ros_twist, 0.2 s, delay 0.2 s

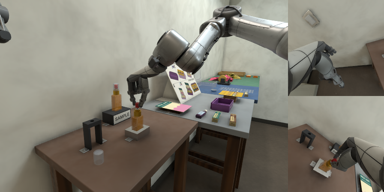R 581 -341 130, 6 -7 -100, 91 -41 9, 4, tips 16 36 134, 17 62 135, 7 49 68, -11 47 60. L 690 53 319, 0 0 -100, -100 0 0, 104, tips 9 10 133, 25 -112 135, 6 -113 135, -11 -113 131. Camera 446 204 292, 19 -95 -24, -98 -20 1

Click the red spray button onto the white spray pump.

right_twist: {linear: {x: 0.000, y: 0.000, z: 0.000}, angular: {x: 0.00, y: 0.00, z: 0.00}}
right_gripper: {position: 0.000}
right_thumb: {thumb_x: -0.005, thumb_y: 0.000, thumb_z: -0.004}
right_index: {index_x: 0.000, index_y: 0.000, index_z: 0.000}
right_middle: {middle_x: 0.000, middle_y: 0.000, middle_z: 0.000}
right_ring: {ring_x: 0.000, ring_y: 0.000, ring_z: 0.000}
left_twist: {linear: {x: 0.000, y: 0.000, z: 0.000}, angular: {x: 0.00, y: 0.00, z: 0.00}}
left_gripper: {position: 0.104}
left_thumb: {thumb_x: 0.000, thumb_y: 0.000, thumb_z: 0.000}
left_index: {index_x: 0.000, index_y: 0.000, index_z: 0.000}
left_middle: {middle_x: 0.000, middle_y: 0.000, middle_z: 0.000}
left_ring: {ring_x: 0.000, ring_y: 0.000, ring_z: 0.000}
